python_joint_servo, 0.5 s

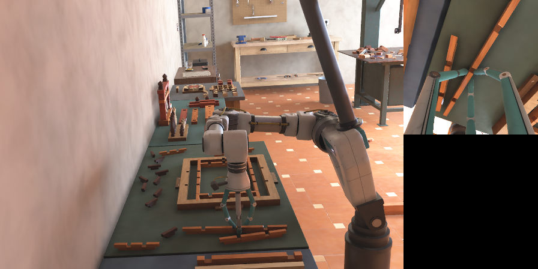R joints 115 3 -86 90 -84 95 1, 485 166 12, 0 0 -100, -6 -100 0, 17, tips 0 -15 200, 12 8 200, -13 8 200. Torso joints 126. Base. Camera 548 1380 710, 3 -96 -29, -100 -1 -6
arm.servo_j([2.011, 0.049, -1.494, 1.573, -1.468, 1.653, 0.017])
arm.gripper.move(0.017)
arm.move_thumb(0.000, -0.015, 0.200)
arm.move_index(0.012, 0.008, 0.200)
arm.move_middle(-0.013, 0.008, 0.200)
torso.move(0.126)
base.move(0.000, 0.000, 0.000)

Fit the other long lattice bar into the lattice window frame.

arm.servo_j([2.011, 0.049, -1.495, 1.574, -1.469, 1.653, 0.017])
arm.gripper.move(0.025)
arm.move_thumb(0.000, 0.016, 0.186)
arm.move_index(-0.017, -0.013, 0.184)
arm.move_middle(0.017, -0.013, 0.184)
